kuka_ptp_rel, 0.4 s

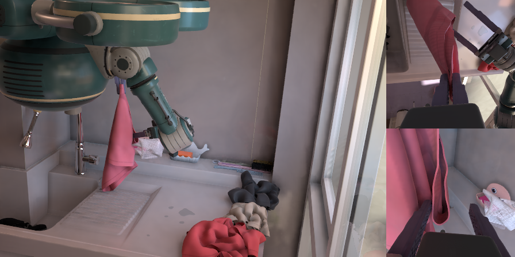R joints 8 30 -17 83 99 -48 -80, 398 -101 216, 48 80 -36, 86 -51 0, 56. L joints 91 -14 -71 21 98 -105 49, 362 -45 378, -35 -26 -90, 21 -96 20, 5. Torso joints 782. Camera -1011 -579 734, 93 19 -31, 22 -97 6

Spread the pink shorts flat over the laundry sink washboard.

R: PTP_REL {A1 2.52, A2 -3.05, A3 -1.86, A4 -3.35, A5 -1.69, A6 0.94, A7 -0.53}
L: PTP_REL {A1 -0.04, A2 0.05, A3 0.01, A4 0.13, A5 0.01, A6 0.02, A7 0.08}
L: GRIP(0.0)
